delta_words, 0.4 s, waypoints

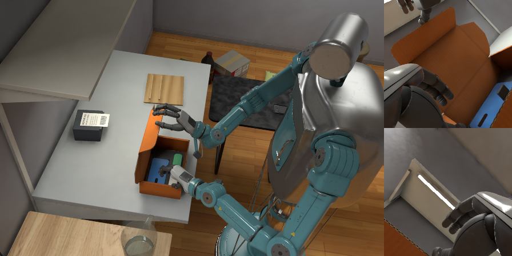R -31 951 932, -98 15 12, -15 -99 2, 36, tips 15 26 123, 21 76 125, 4 77 125. L 26 1149 816, -44 84 33, 67 55 -50, 43, tips 15 -19 124, 21 -77 125, 4 -76 125. Base. Camera 2054, 7 73 69, 100 -10 0

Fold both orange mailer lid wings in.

R right 13 down 51 away 1 tipnear 1 tipright 11 open 26t501474501 L left 1 down 4 tipaway 0 open 9t500508501i500500500m500500499 B500500500
